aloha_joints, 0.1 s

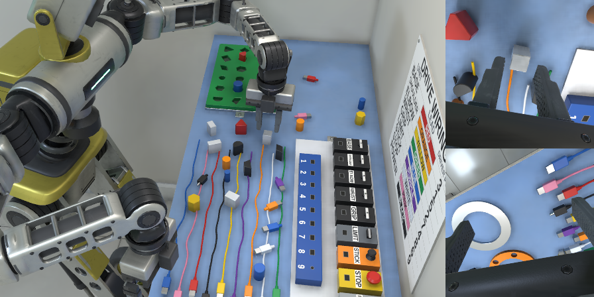R joints 103 72 -93 115 -83 96 -136, 380 -315 982, 0 0 -100, 0 100 0, 110. L joints 75 55 -75 110 83 -96 -28, 417 235 907, 0 0 -100, 99 14 0, 34. Torso joints 378. Base. Camera 680 -759 1800, -26 68 -69, 93 36 0
[1.315, 0.960, -1.307, 1.925, 1.452, -1.670, -0.491, 0.31, 1.791, 1.251, -1.623, 2.008, -1.441, 1.684, -2.379, 1.00, 0.378, 0.000, 0.000, 0.000]

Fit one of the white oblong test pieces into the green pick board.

[1.304, 0.961, -1.311, 1.925, 1.442, -1.657, -0.493, 0.31, 1.791, 1.251, -1.623, 2.008, -1.441, 1.684, -2.379, 1.00, 0.378, 0.000, 0.000, 0.000]
